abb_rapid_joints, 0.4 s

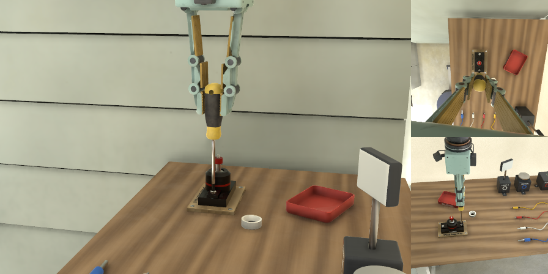R joints 33 36 98 0 46 154, 688 -427 1058, 0 0 -100, -13 -99 0, 30. Torso joints 161. Camera -237 -620 1234, 94 21 -25, 22 -98 0
MoveAbsJ [33.0,35.7,98.4,0.0,45.9,154.4], vmax, fine, tool0;
g_MoveTo 30.4;
Set_torso [160.7];

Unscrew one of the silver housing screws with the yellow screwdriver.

MoveAbsJ [33.0,35.9,98.5,0.0,45.6,154.8], vmax, fine, tool0;
g_MoveTo 21.2;
